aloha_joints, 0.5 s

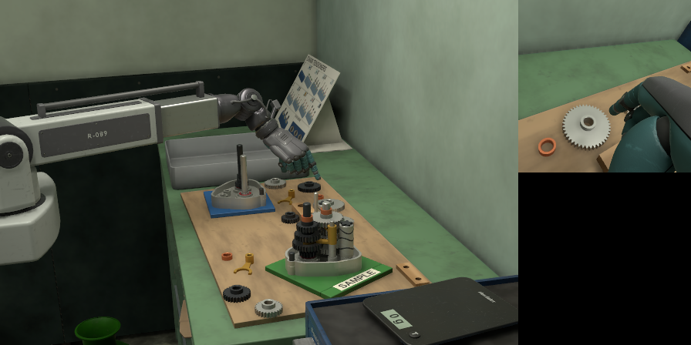R joints -21 89 137 -32 -64 89, 756 189 105, 26 24 -94, 60 -80 -4, 63, tips 15 -9 122, 15 103 119, 7 36 87, -9 31 78, -18 32 70. Torso joints 680. Base. Camera 305 -1557 695, 18 93 -31, 98 -20 -4
[-0.365, 1.557, 0.137, -0.554, -1.117, 1.550, 0.68, 0.015, -0.009, 0.122, 0.015, 0.103, 0.119, 0.007, 0.036, 0.087, -0.009, 0.031, 0.078, -0.018, 0.032, 0.070, 0.680, 0.000, 0.000, 0.000]

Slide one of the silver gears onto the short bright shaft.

[-0.230, 1.477, 0.174, -0.405, -0.874, 1.262, 0.70, 0.015, -0.010, 0.122, 0.015, 0.104, 0.118, 0.006, 0.036, 0.087, -0.009, 0.031, 0.078, -0.018, 0.033, 0.070, 0.680, 0.000, 0.000, 0.000]
